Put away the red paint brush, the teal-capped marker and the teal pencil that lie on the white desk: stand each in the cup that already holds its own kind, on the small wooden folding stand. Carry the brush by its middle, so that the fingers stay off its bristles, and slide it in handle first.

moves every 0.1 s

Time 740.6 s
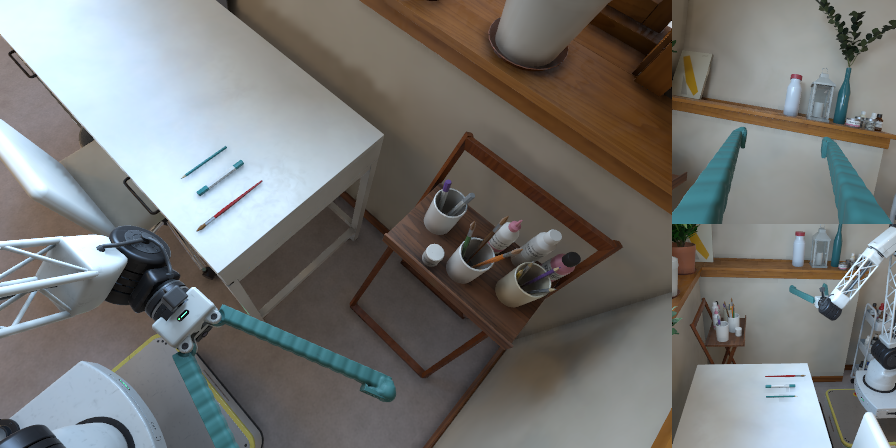C564 R510647235578507438438496422190e379540234

R500500500500500500460
R499501504500500500460
R496504511500500500460
R493507521500499501500
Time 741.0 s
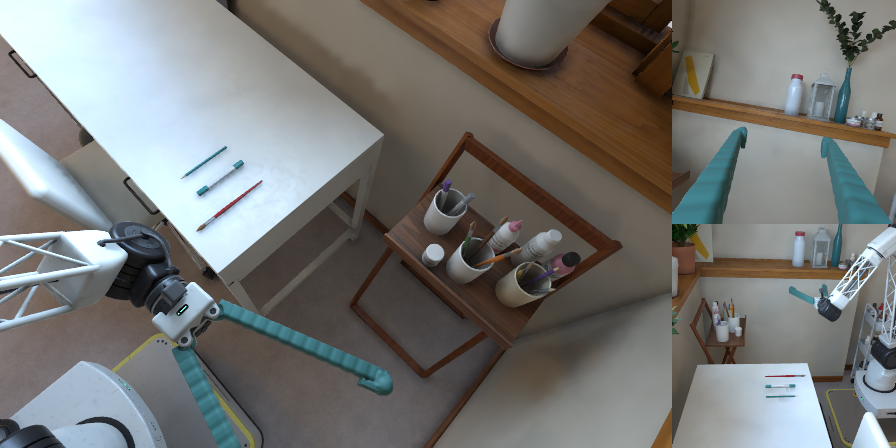C564 R509648238578507438438496421186e380540236

R491509530500499503460
R488513539500497506460
R485517548501494509460
R483518554501491513460
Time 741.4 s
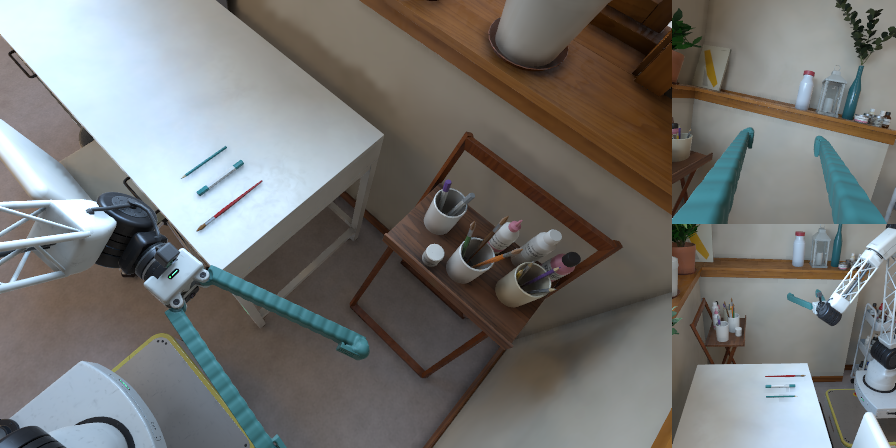C564 R504654256581515443444490418151e380541241

R482519557501489516460
R482520559501487518460
R482521560501486518460
R481520560501485518460
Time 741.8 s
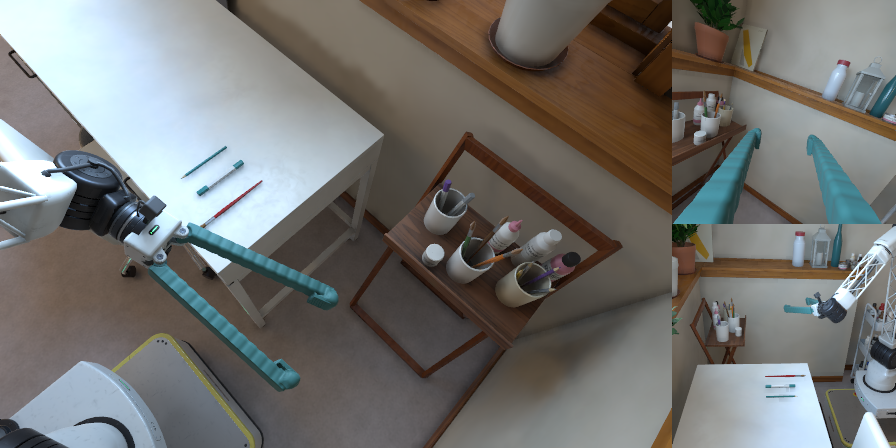C564 R496662280583534457462479410115e374540237

R481520560502484518460
R481520559502483517460
R482520560502482517460
R481520560502481516460
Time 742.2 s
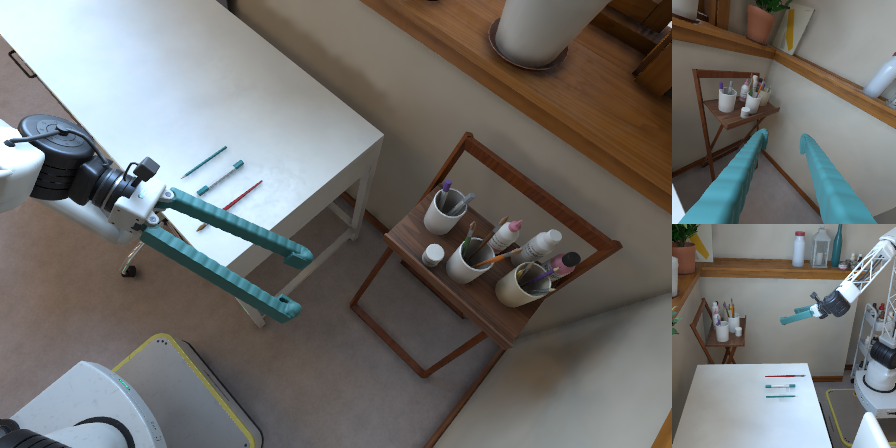C564 R489671305581554476488474404079e371540232

R481520560503481516460
R480520560503481515460
R481519560504480514460
R481520560504479514463
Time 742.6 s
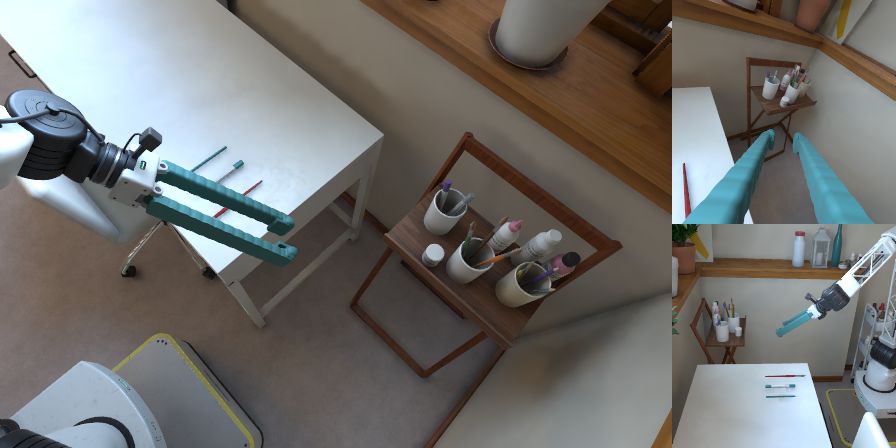C564 R481679330572569496518477404043e371540230

R480520560504479513500
R480520561504479513500
R480519560505479512500
R481519560506478511500
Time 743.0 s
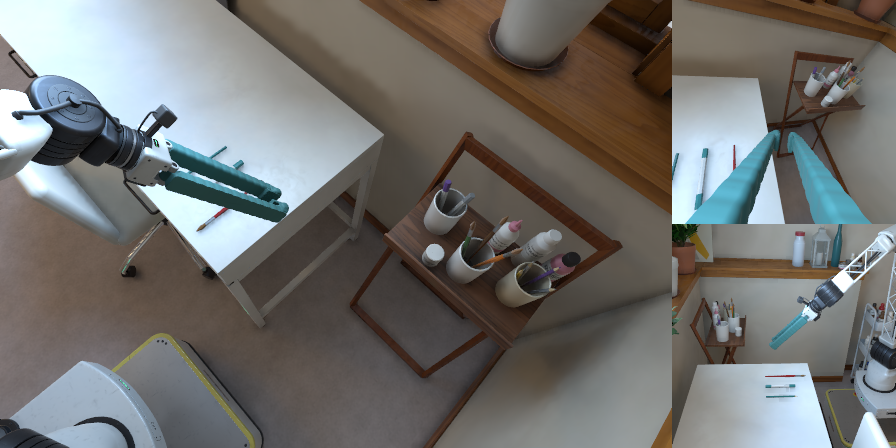C564 R473688356558579517546485413020e372540233

R481519560506478510500
R481518559506480509500
R482517556506484508500
R485516549505488506500
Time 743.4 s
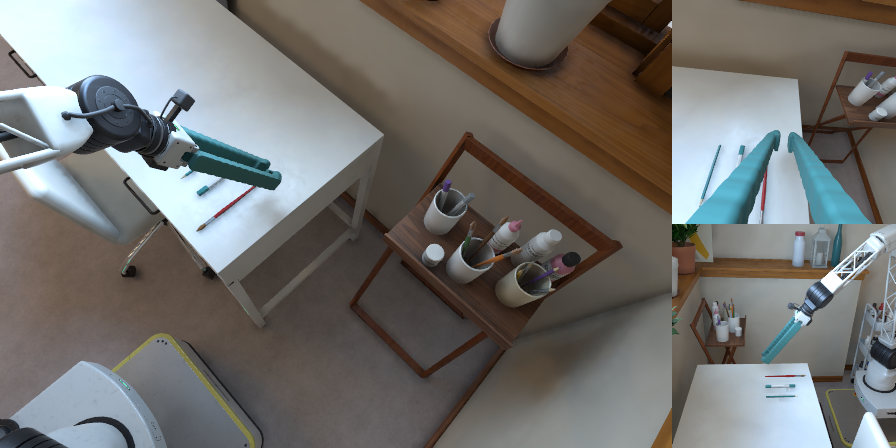C564 R466696380543584534567496426020e377541241

R487513541504491503500
R490510531
R493506522503497501500
R496504514
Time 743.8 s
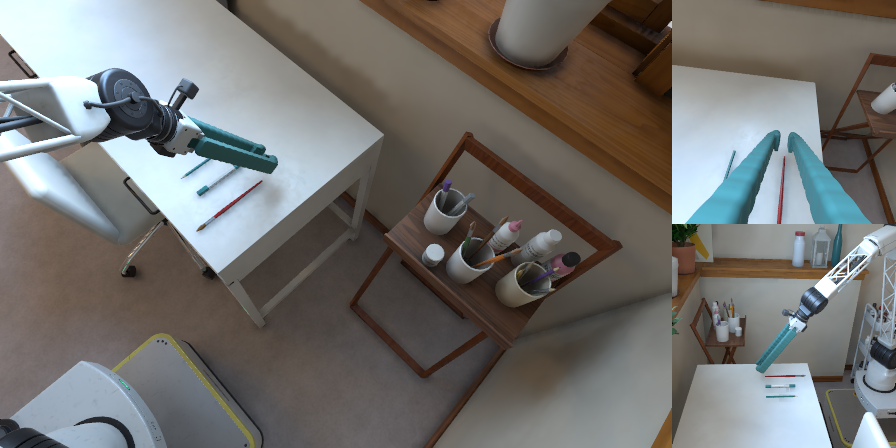C564 R462700392539584538571499430020e380543250

R498502507
R499501504
R499500502
hold
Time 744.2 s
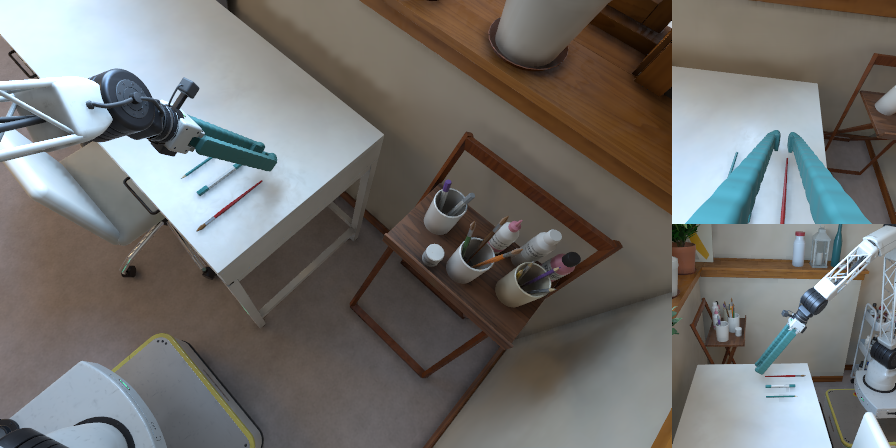C564 R461700393539583539571500430020e380543251

hold
R501501500500500500480
R503507499
R505514499
R508521498
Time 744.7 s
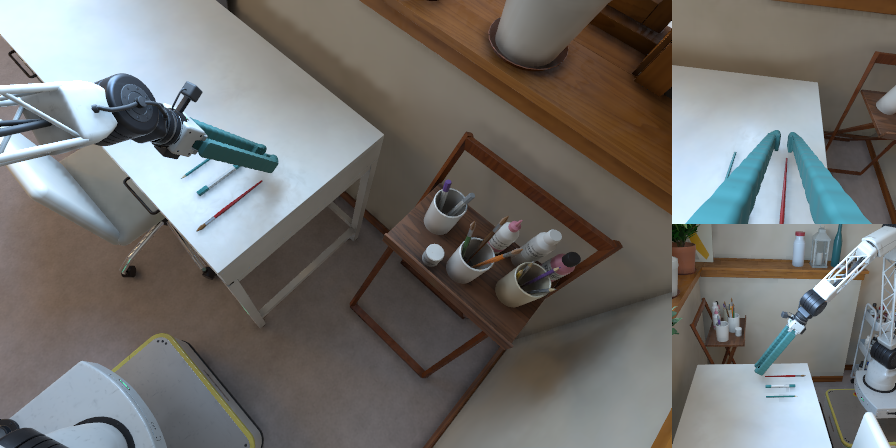C564 R463703393539583539572500430015e381543253

R509524497
R505522494
R499516491
R493509487500500500500
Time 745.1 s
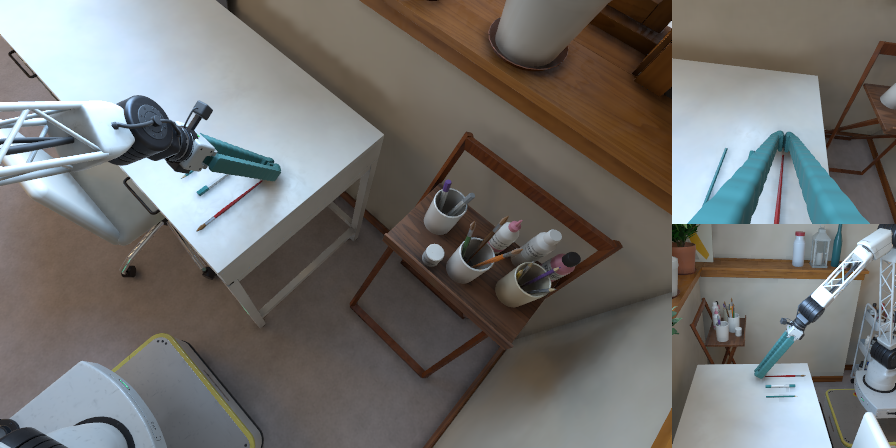C564 R464712391539583539572500430000e384544256

R488502486
R483500482
R480500479
R475500473
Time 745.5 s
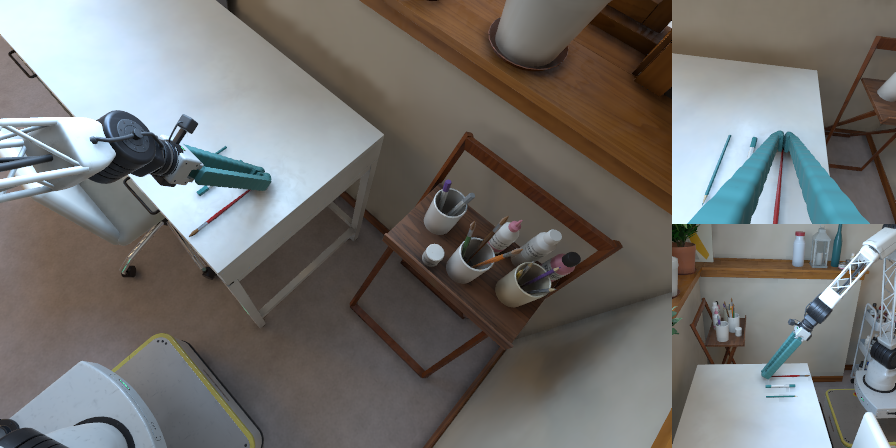C564 R458713383539583540572500430000e380542250

R473500470
R474500472
R477502476
R481503480
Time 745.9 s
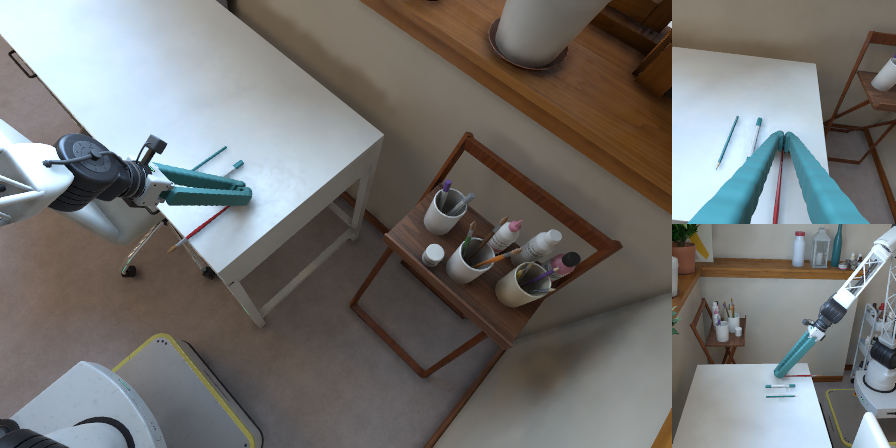C564 R447713372539583540572500430000e374540238

R485501484
R489501489
R491501491
R493501493
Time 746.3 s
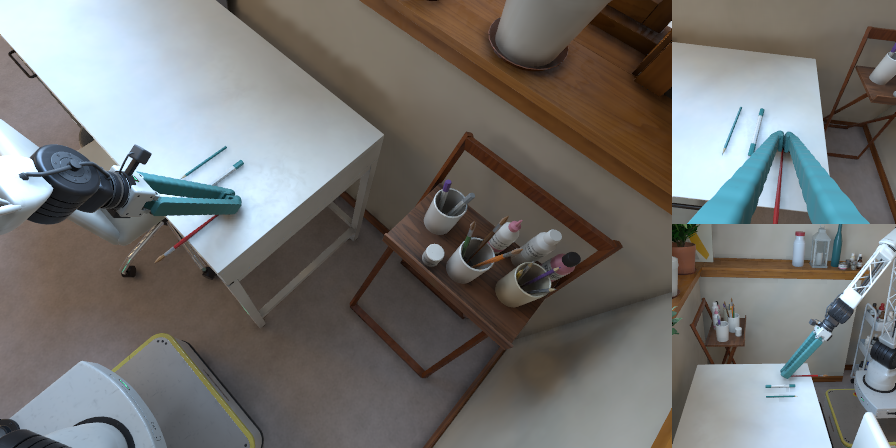C564 R442713367539583540572500430000e372540233

R495499495500500501534
R498493498
R499486499
R494483494499500500500
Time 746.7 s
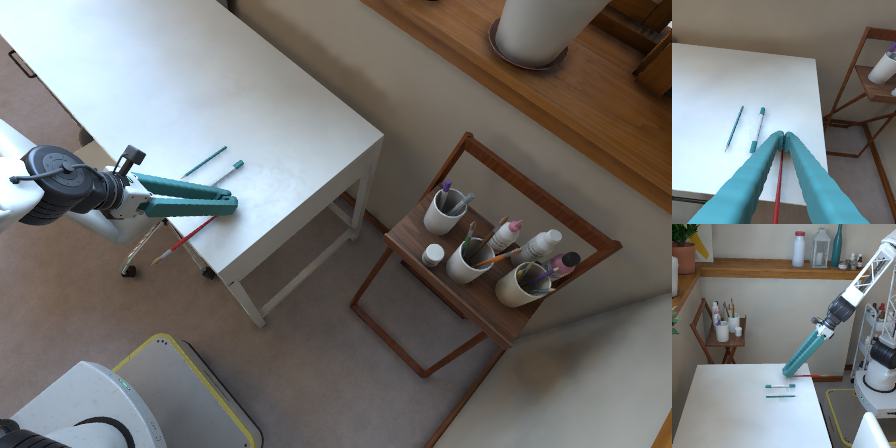C564 R440710365538583540572500430000e370539229

R486484485499500501500
R476489474498500501500
R468497465498500502500
R463502461498500503500
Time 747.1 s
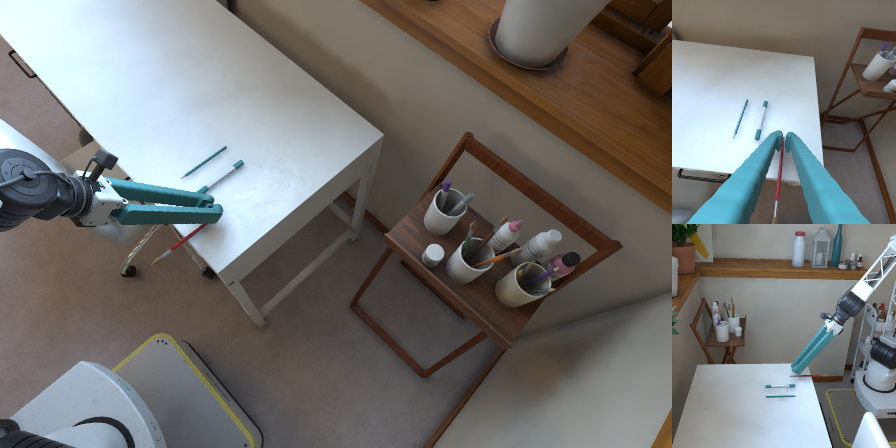C564 R431705356538584538571500430011e366539215

R464502462498500503500
R468502467
R473502472497500502500
R480502479
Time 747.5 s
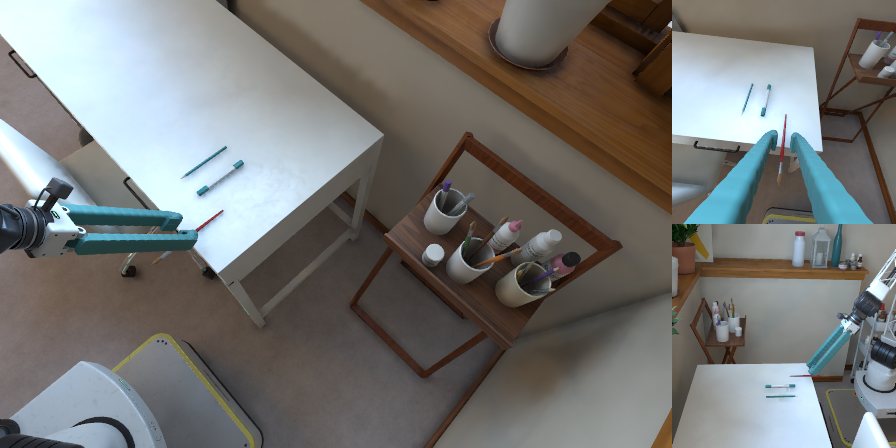C564 R417705342537585537571500430034e364540199

R487502486
R492502492
R496501496
R498501498
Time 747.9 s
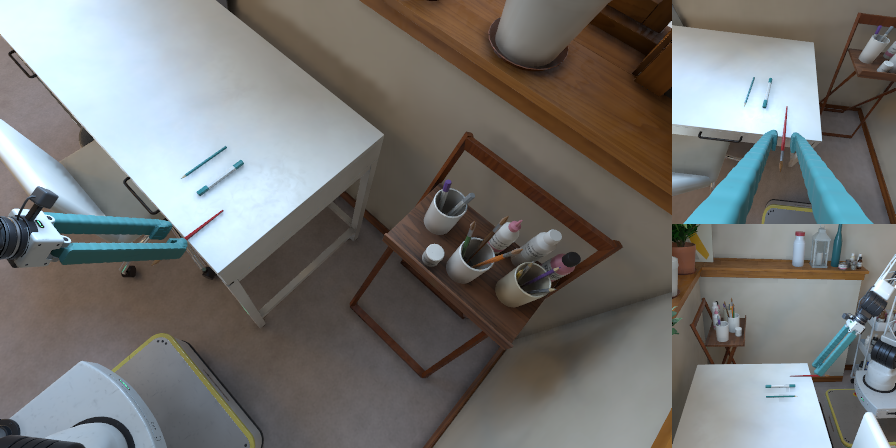C564 R413706338536586536571499430034e365540195

hold
R500500499
hold
hold
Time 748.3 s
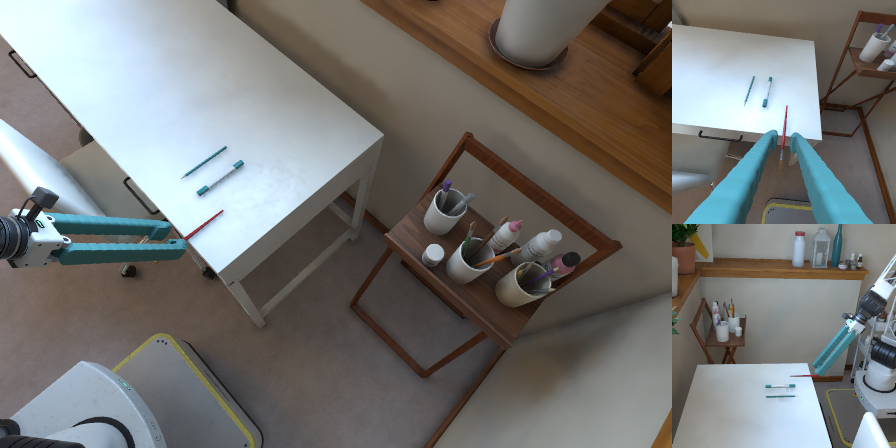C564 R413706337536586536571500430034e364540195

hold
R501505502
R502510503500499500500
R503515504
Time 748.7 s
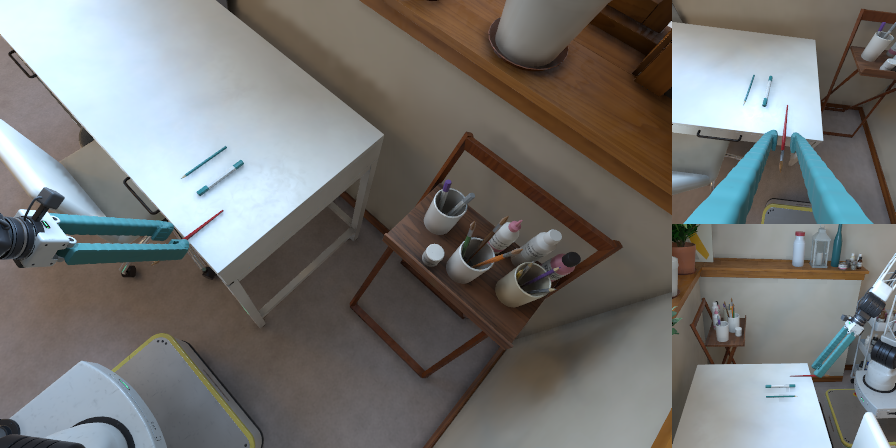C564 R414709338535586536572500430034e365540198

R503516503
R503516502
R501512501
R500510500
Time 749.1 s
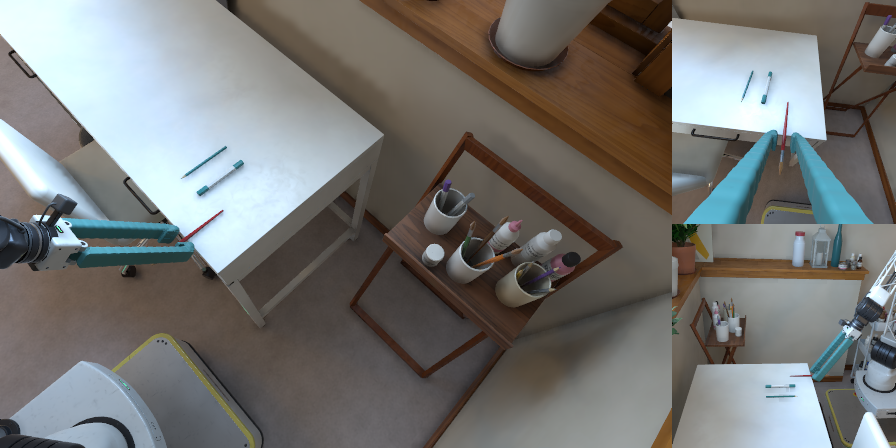C564 R414715339535586536572500431034e365540204

R500508500
R500505500
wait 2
R500499500500500500466
hold
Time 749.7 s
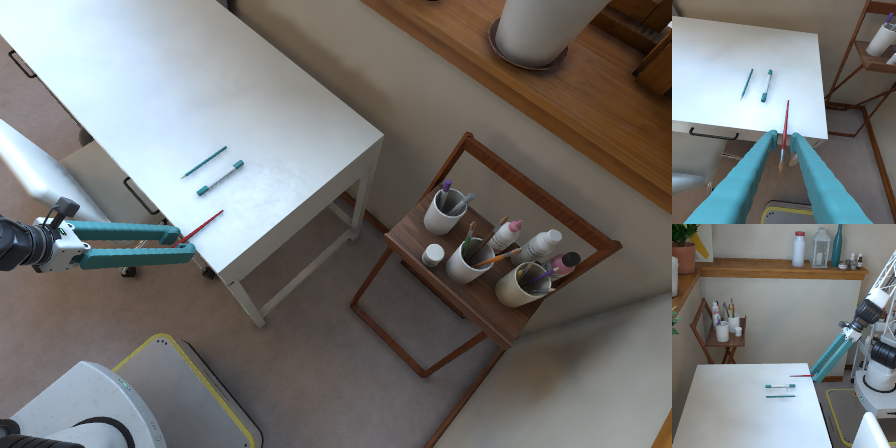C564 R414717339535586536572500431034e365539206

hold
hold
hold
hold
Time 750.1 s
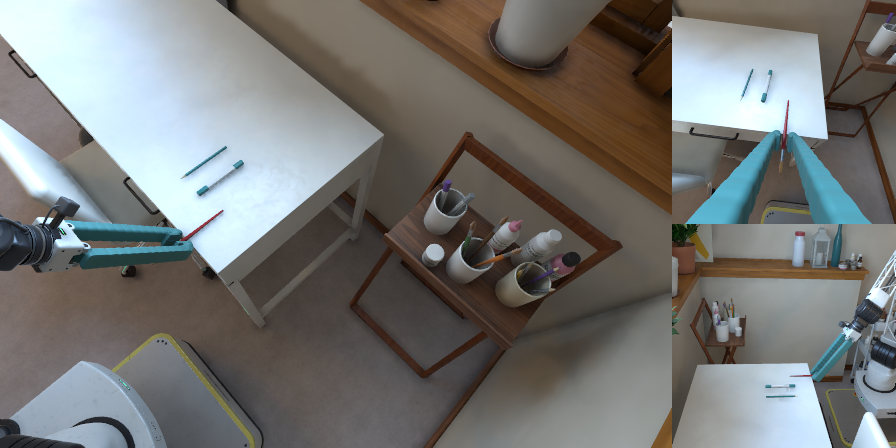C564 R414717339535586536572500431012e365539206

hold
hold
hold
hold
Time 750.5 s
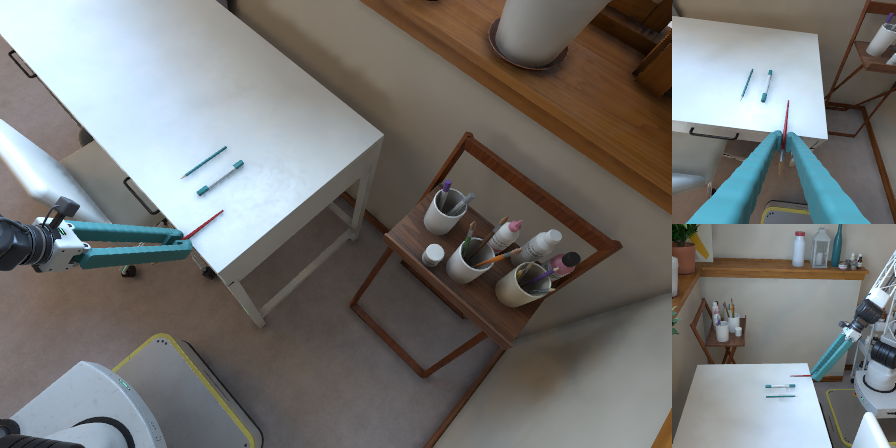C564 R414717339535586536572500431010e365539206

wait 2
R500498500
R500493500
R500487500
R500481500
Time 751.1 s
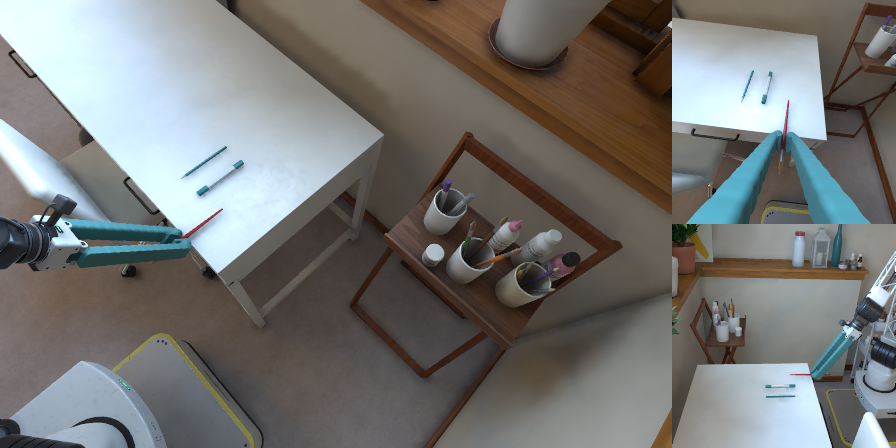C564 R414714339535586536572500431010e365540203

R500478500
R500480500
R500486500
R500493500
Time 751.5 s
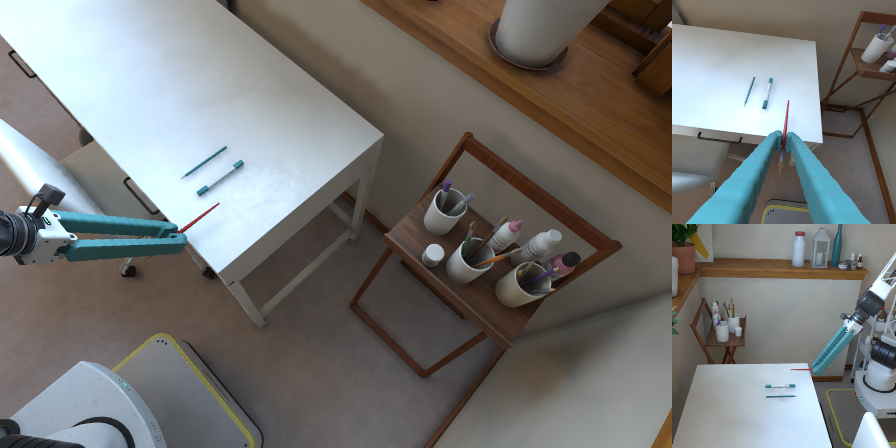C564 R414706339535586536572500431010e364540197

hold
hold
R508497500
R517493499501501500500
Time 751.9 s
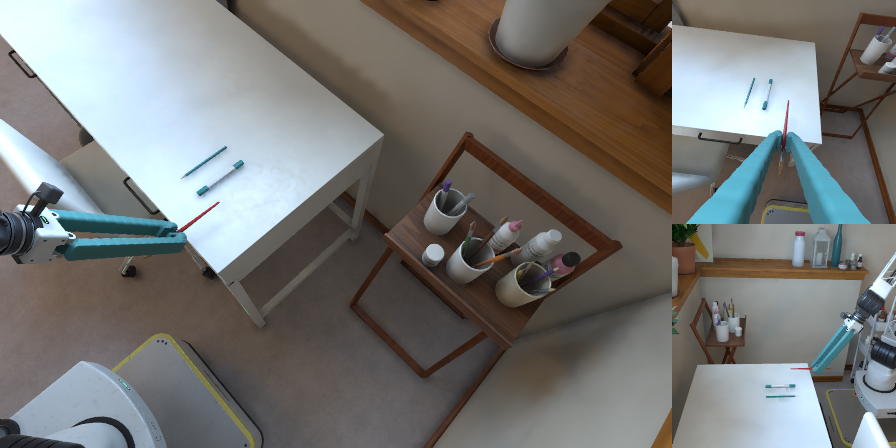C564 R415705339535586536572499431010e364540196

R527489498502505501500
R535486497503510501500
R541484496504515502500
R545482496506520503500
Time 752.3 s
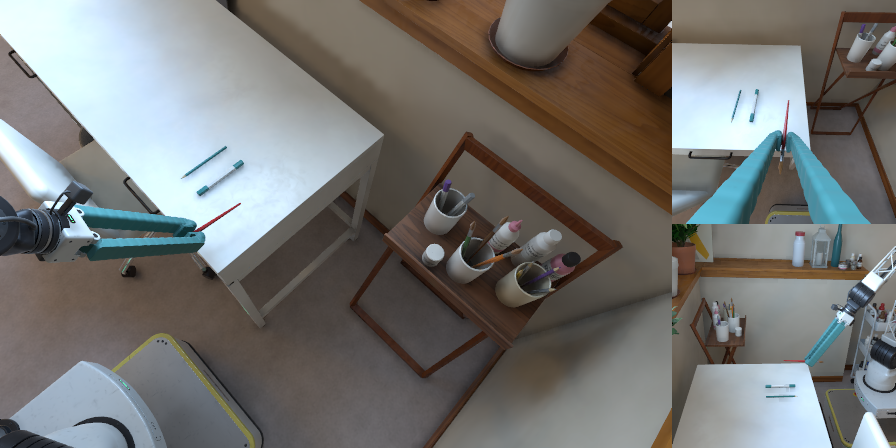C564 R429700338535586536563507423010e360541195

R545482495507523505500
R542483496508524507500
R540485496508525509500
R539485496509525509500
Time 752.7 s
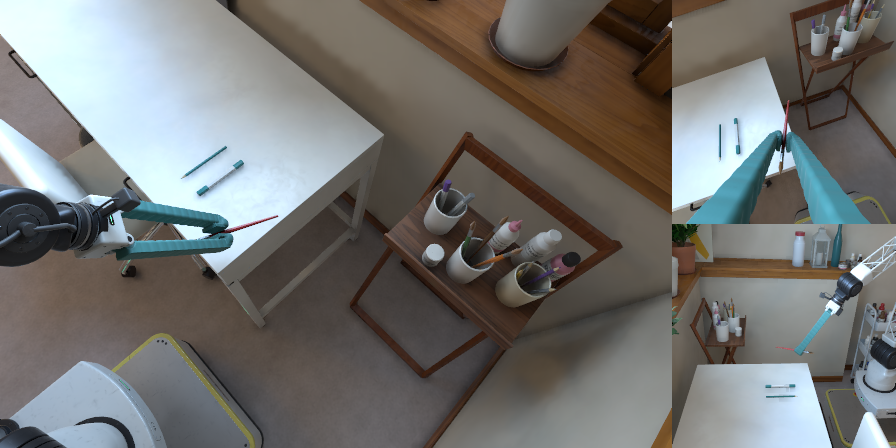C564 R447692336535587535533524409010e357540199

R539485496510525509500
R539485496510525510500
R540485496511526510500
R541485496511526510500
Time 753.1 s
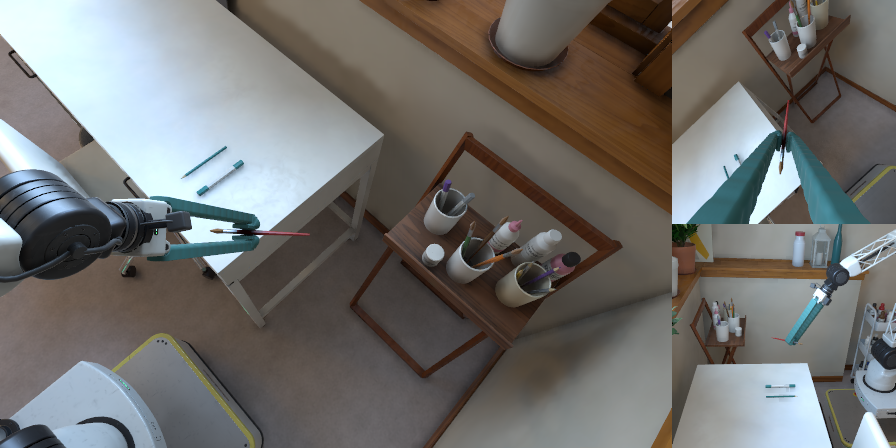C564 R463686335532587537495541409010e356540204

R542485495512525510500
R544484496513525511500
R546483496514526511500
R548483496514526511500
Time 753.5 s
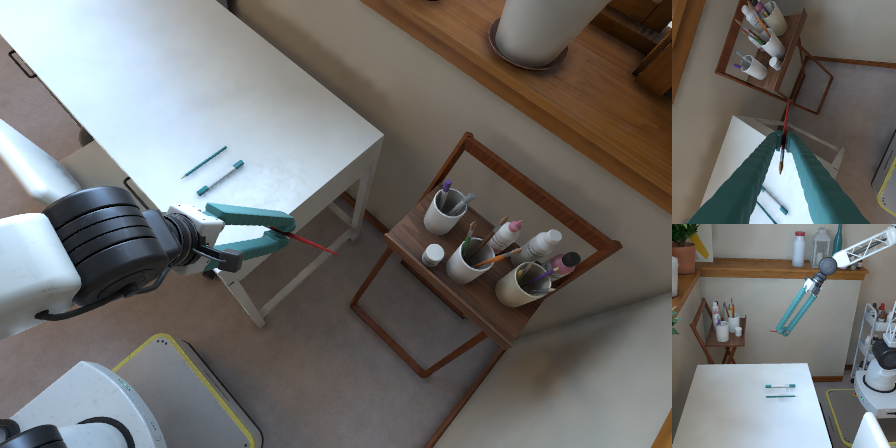C564 R481679333530585543456553427010e359539211

R550483495515526511500
R551483495516526511500
R552483495517526511500
R553482494518526511500
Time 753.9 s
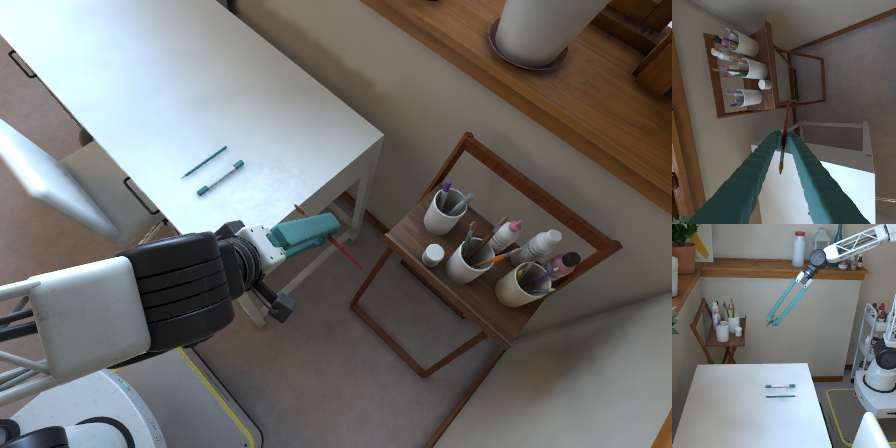C564 R503671331532580552425554463010e365539217

R555482494519526510500
R556482494520525511500
R556483494520524511500
R558484493521524511500
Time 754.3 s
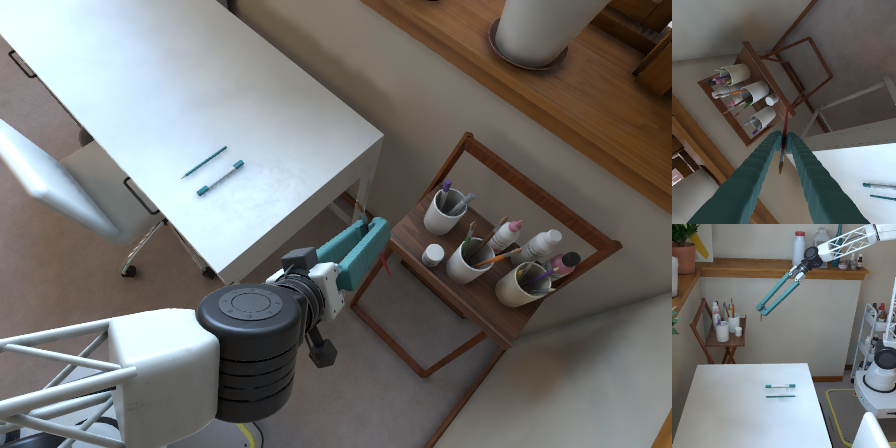C564 R526664328538570561410543506010e376539221

R559484492521524510500
R560485491522523510500
R561487491522523510500
R562488491521521509500
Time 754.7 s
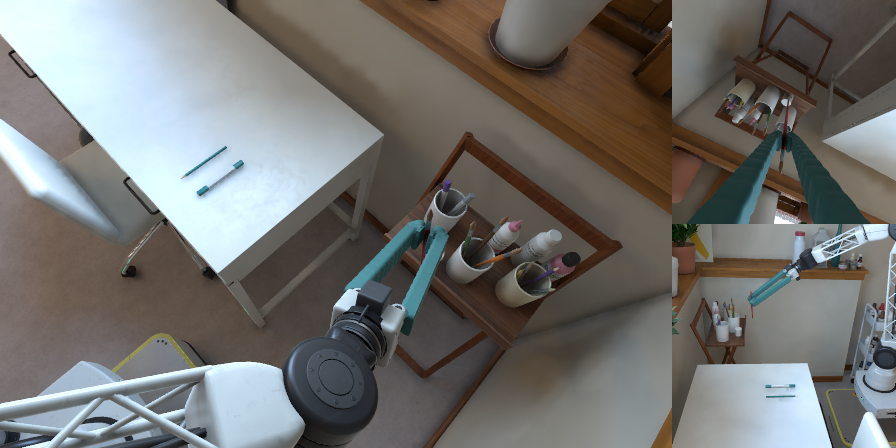C564 R551658323547557567413519546010e389541224

R560490494518518507500
R556493497513513504500
R548495503508509501500
R537497506505505499500
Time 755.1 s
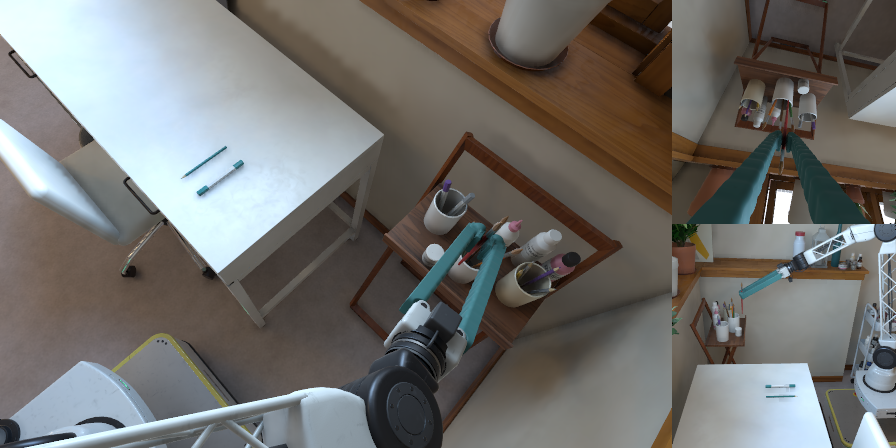C564 R575655321555549567423501563010e405543226

R524500509
R515501508
R508501506
R503500504
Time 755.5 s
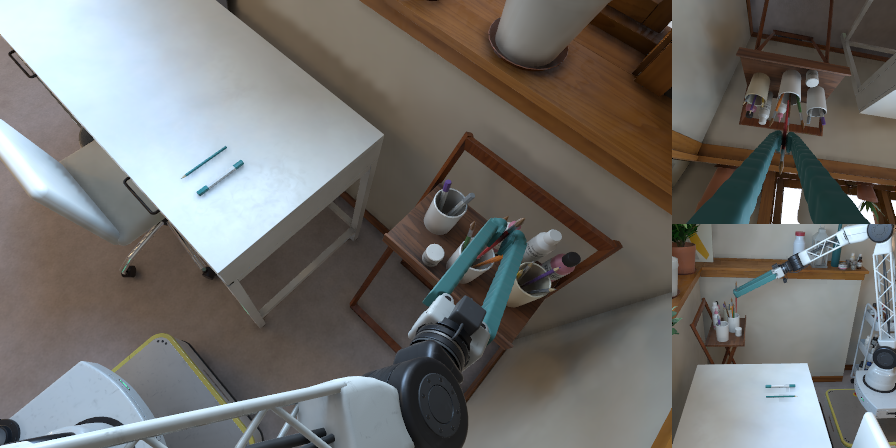C564 R583655324557547567424500565010e412545228

R501500502
hold
R500500501
R500500501
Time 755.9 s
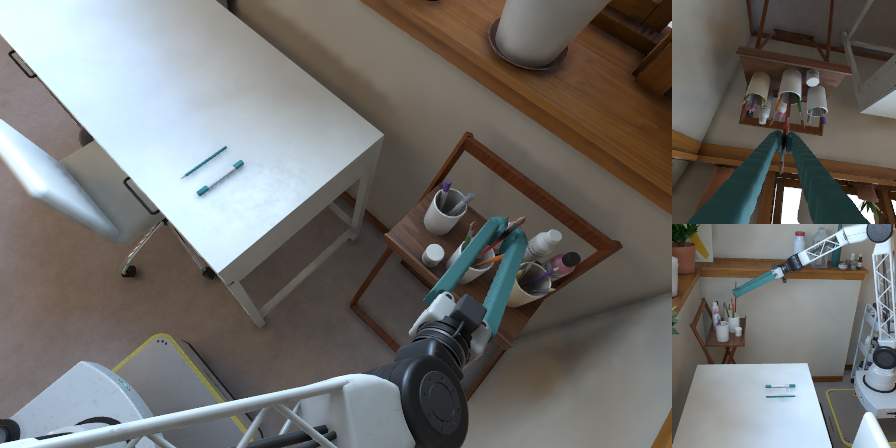C564 R583655324557547567424500565010e412545228

hold
hold
R499507499
R498515498501500500500
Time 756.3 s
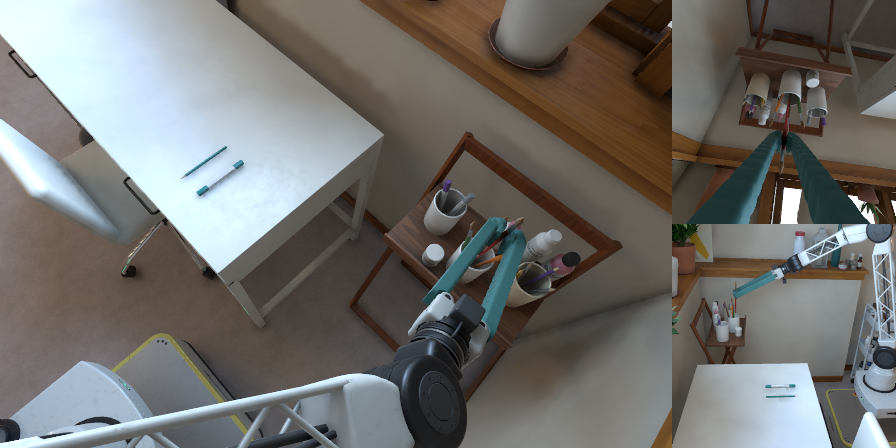C564 R583657324557547567424500565010e412545228

R498524498502500499500
R498530498503499498500
R498535498504499497500
R498536497505500497500
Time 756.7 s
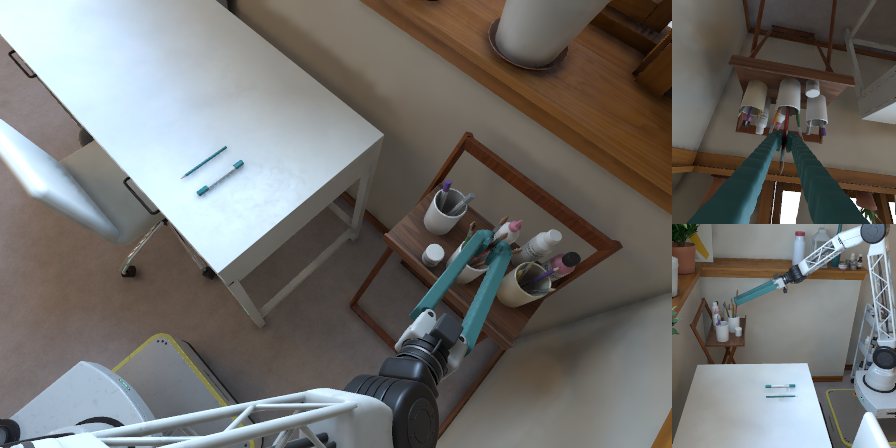C564 R582670323559541570423500564010e419547229

R498534497504500498500
R498530498503500498500
R498524499502500499500
R499518499501500499500
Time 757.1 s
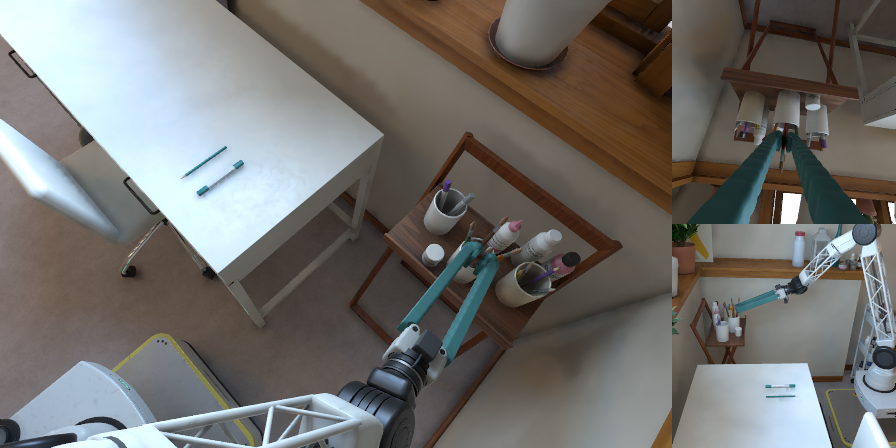C564 R582682322560536571424499565010e429551230

R499513499
R500510499500500500511
R500505499
R500503500
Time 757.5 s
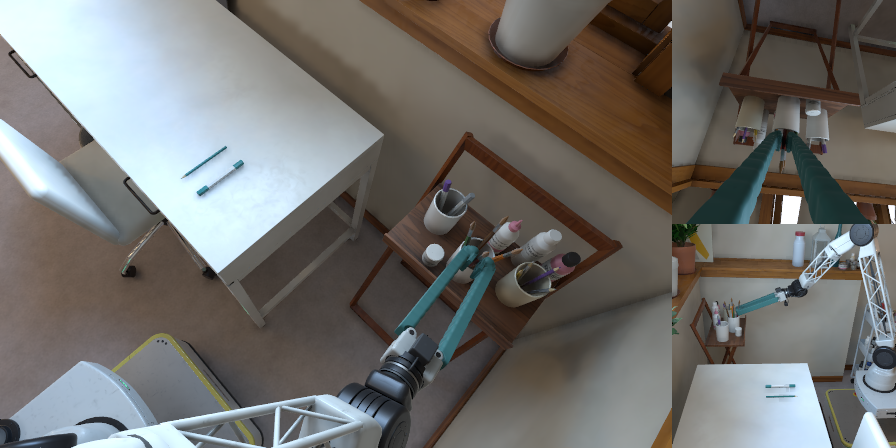C564 R582685322560536571424499565015e433552230

hold
hold
hold
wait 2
R495498494
